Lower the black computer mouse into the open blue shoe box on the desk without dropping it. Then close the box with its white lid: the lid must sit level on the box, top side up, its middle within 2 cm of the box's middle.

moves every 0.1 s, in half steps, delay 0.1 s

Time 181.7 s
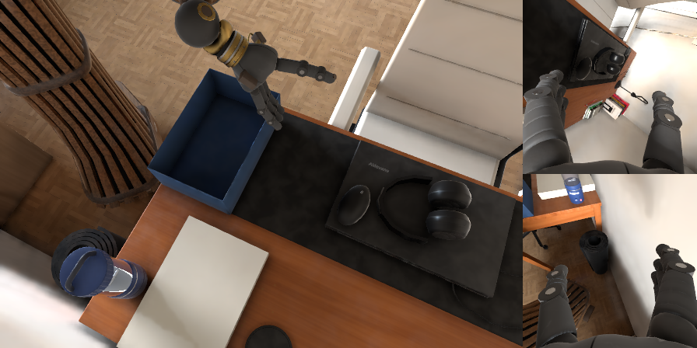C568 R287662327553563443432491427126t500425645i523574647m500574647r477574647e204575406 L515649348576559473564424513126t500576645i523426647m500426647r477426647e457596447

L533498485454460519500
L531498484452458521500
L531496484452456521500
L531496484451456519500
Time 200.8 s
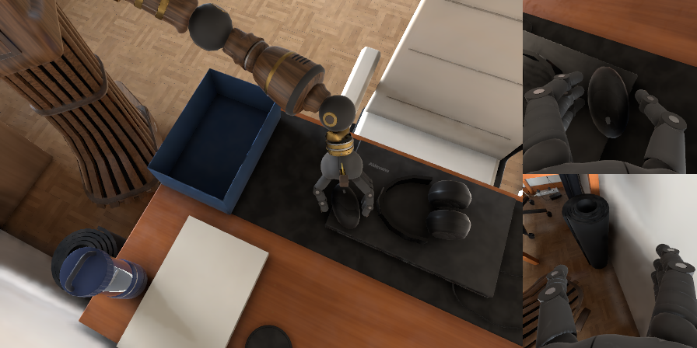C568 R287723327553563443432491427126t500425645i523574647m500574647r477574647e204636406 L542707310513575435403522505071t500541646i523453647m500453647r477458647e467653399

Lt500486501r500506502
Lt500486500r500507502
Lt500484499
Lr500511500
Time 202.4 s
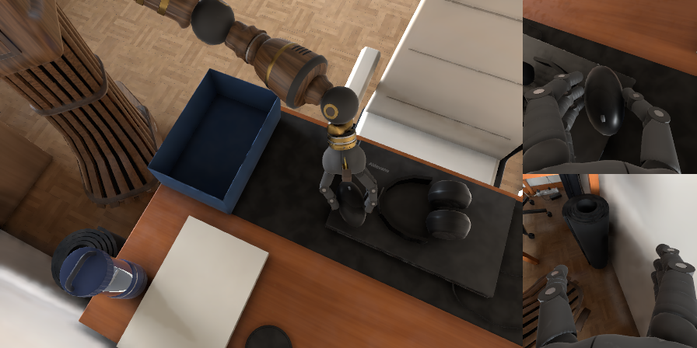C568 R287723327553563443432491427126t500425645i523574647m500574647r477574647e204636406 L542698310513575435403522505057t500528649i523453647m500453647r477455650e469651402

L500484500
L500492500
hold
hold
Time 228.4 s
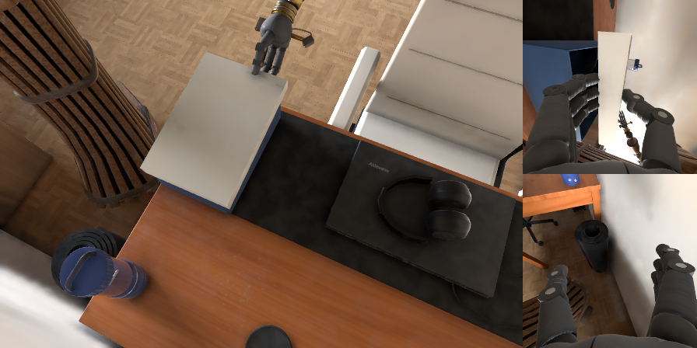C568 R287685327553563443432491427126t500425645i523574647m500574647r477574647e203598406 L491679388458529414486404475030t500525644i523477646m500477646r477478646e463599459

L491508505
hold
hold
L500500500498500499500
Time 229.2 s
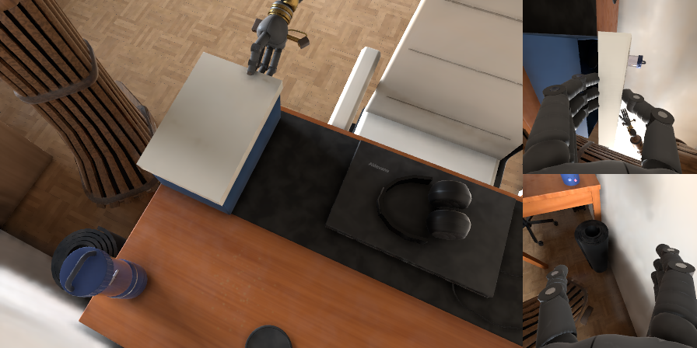C568 R287685327553563443432491427126t500425645i523574647m500574647r477574647e203598406 L490681389457531415483405474030t500525644i523477646m500477646r477478646e463598459

L499506502505500497500
L499508502504500498500
L502512501503500500500
L503514503
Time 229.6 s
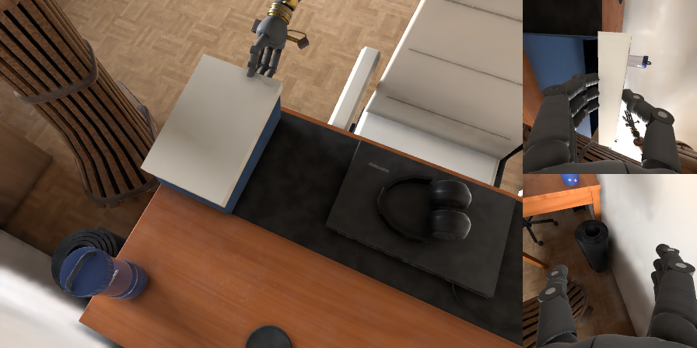C568 R287685327553563443432491427126t500425645i523574647m500574647r477574647e203598406 L490683389458535416481406471030t500525644i523477646m500477646r477478646e463597459

L503516505
L502518507496500502500
hold
L499508502t500476491r500510498
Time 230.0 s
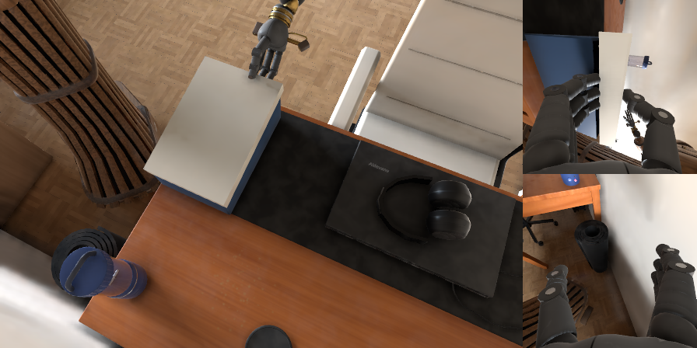C568 R286685327553562443432491427126t500425645i523574647m500574647r477574647e203598406 L490686390458533416482406472030t500527645i523479645m500479645r477480646e460604459

L500506500
hold
Lt500476491i500508498r500508498
L500506500t500488497i500504499m500504499r500504499
L500508503t500501500i500499500m500499500r500499500
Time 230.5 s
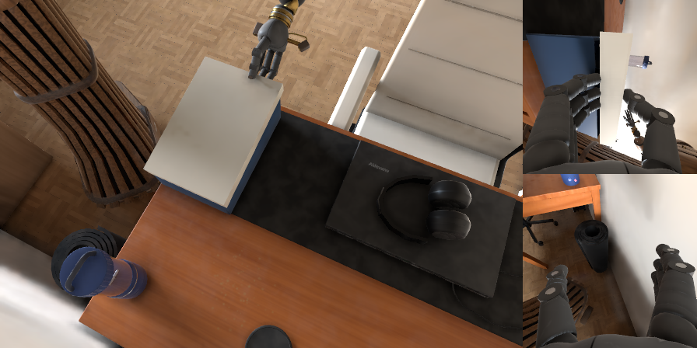C568 R287685327553562443432491427126t500425645i523574647m500574647r477574647e203598406 L490686390458533416482406472030t500527645i523479645m500479645r477480646e460604459

L502514504499500502500
L502522504496500502500
L503526503495500503500
L502526501493500505500
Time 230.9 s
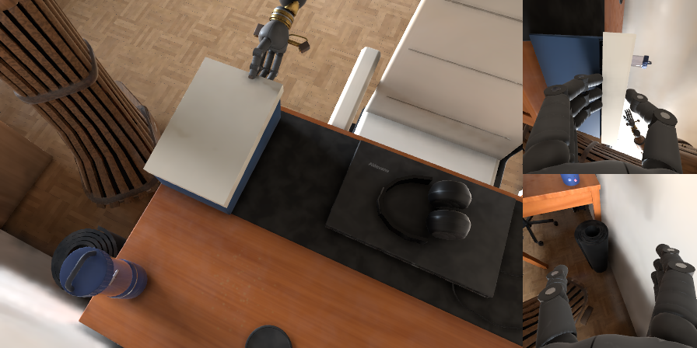C568 R287685327553562443432491427126t500425645i523574647m500574647r477574647e203598406 L491688391457531415483405474034t500531645i523480645m500480645r477481645e458609457

L502522501492500504500t500497499
L500520500493500502500t500497499
L498514499496500502500
L497508497497500503500t500497499
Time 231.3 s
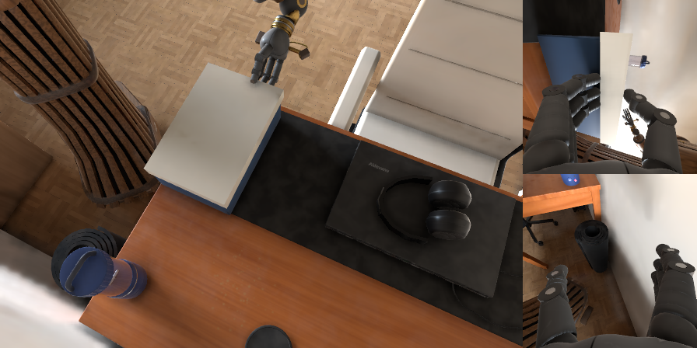C568 R287685327553563443432491427126t500425645i523574647m500574647r477574647e203598406 L491694391456525413486403479033t500529645i523477645m500478645r477479646e455621449

L498506499
Lt500497500
L502500501498500499500t500497500i500501500m500501500r500501500
hold
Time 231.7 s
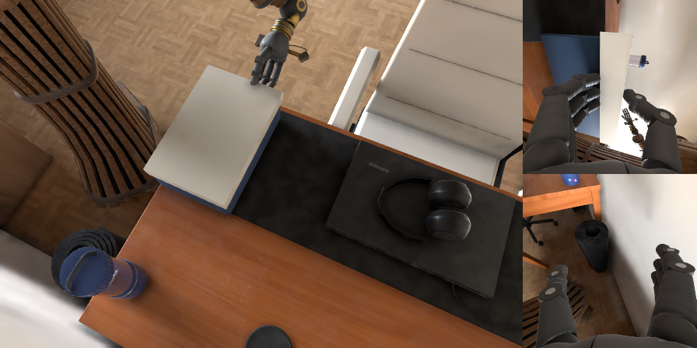C568 R287685327553563443432491427126t500425645i523574647m500574647r477574647e203598406 L491695390456524413487403480033t500529645i523477645m500478645r477478646e454622447

L500500500r500502500
Li500502500
Lm500502500
Lt500502500i500497500m500496500r500496500
Lt500512500i500485501m500484501r500485500
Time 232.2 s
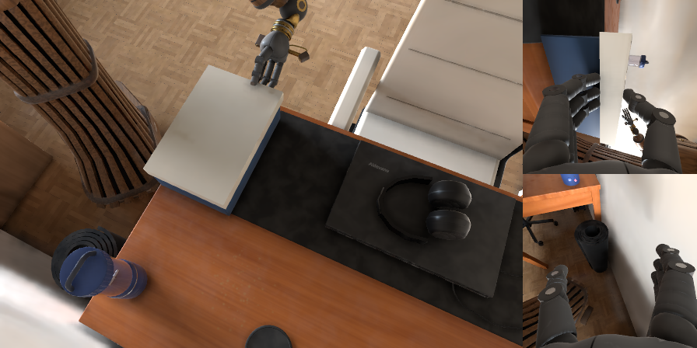C568 R287685327553563443432491427126t500425645i523574647m500574647r477574647e203598406 L491695391456523413486403481033t500528645i523477646m500478646r477478646e454622446

Lt500520499i500480500m500477500r500480500
Lt500515499i500483500m500483500r500482499
Lt500508500i500491500m500492500r500490500
Lr500496500
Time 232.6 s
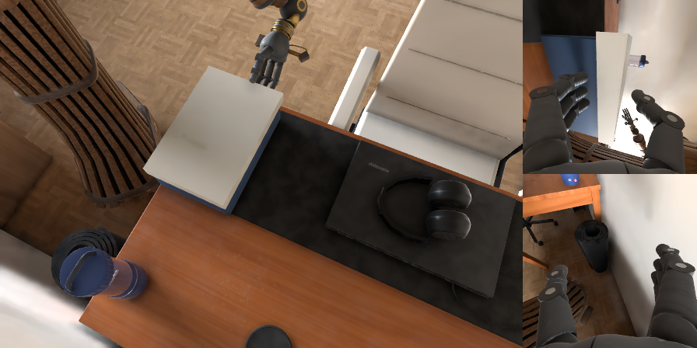C568 R287685327553563443432491427126t500425645i523574647m500574647r477574647e203598406 L491695391456523413486403481068t500544645i523459646m500458646r477459646e454622446

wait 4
L500500503
L504500511
L509496520
L515482530
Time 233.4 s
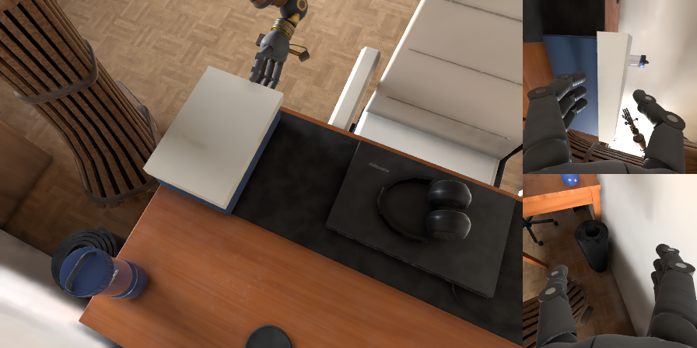C568 R287685327553563443432491427126t500425645i523574647m500574647r477574647e203598406 L491695392456524413486403481070t500545645i523457647m500457647r477457646e455622446

L518466538
L524456547
L524452550
L520460539
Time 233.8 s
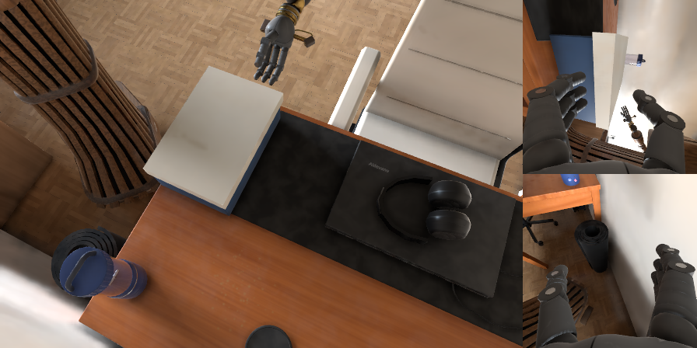C568 R287685327553563443432491427126t500425645i523574647m500574647r477574647e203598406 L495689400456524413486403480070t500545645i523457647m500457647r477457646e457618449

L511474524
L506488512
L502496504
hold
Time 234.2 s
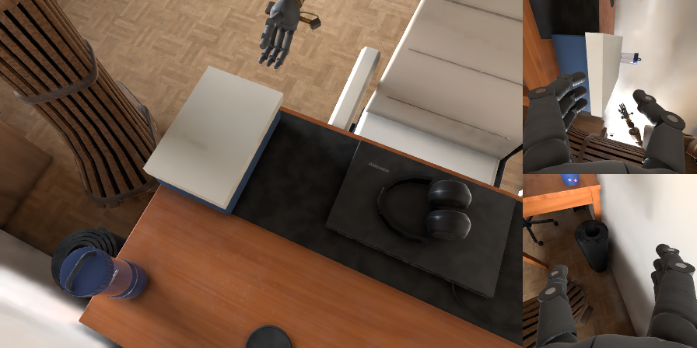C568 R287685327553563443432491427126t500425645i523574647m500574647r477574647e203598406 L498683406456524413486403480070t500545645i523457647m500457647r477457646e459613452

hold
hold
hold
hold
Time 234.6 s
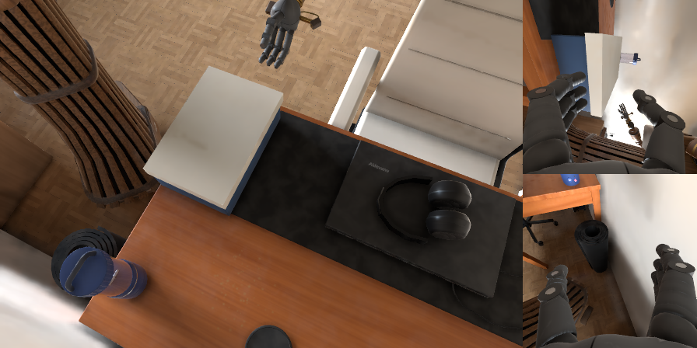C568 R287685327553563443432491427126t500425645i523574647m500574647r477574647e203598406 L498683406456523413486403481070t500545645i523457647m500457647r477457646e459613452

hold
hold
hold
hold
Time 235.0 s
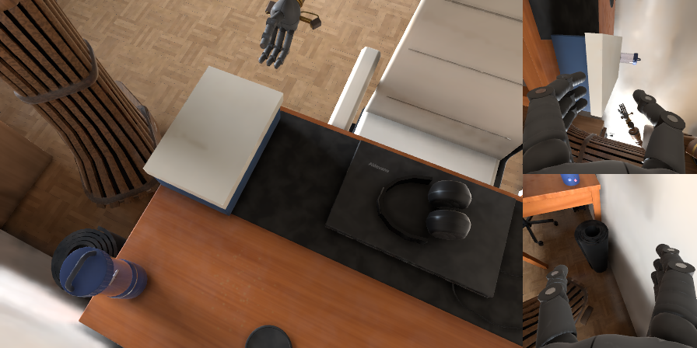C568 R287685327553563443432491427126t500425645i523574647m500574647r477574647e203598406 L498683406456523413486403481070t500545645i523457647m500457647r477457646e459613452

done
